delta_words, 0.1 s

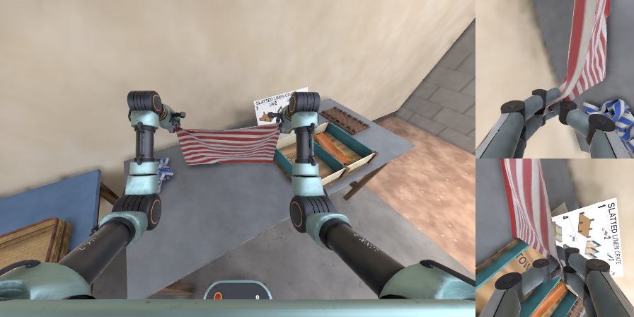R 191 428 587, -3 78 63, 1 -63 78, 0, tips 0 -3 145, 12 4 148, -12 0 146. L -278 427 588, 0 78 62, -1 62 -78, 0, tips 0 2 143, 12 -1 146, -12 -1 146. Base. Head 0 48. Camera 735, 0 74 67, 100 0 0

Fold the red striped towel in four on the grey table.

R right 1 down 10 near 14 tipnear 1t500529480i500473484m500478487 L right 1 down 11 near 15 tipaway 0t500476483i500522486m500522487 B500500500
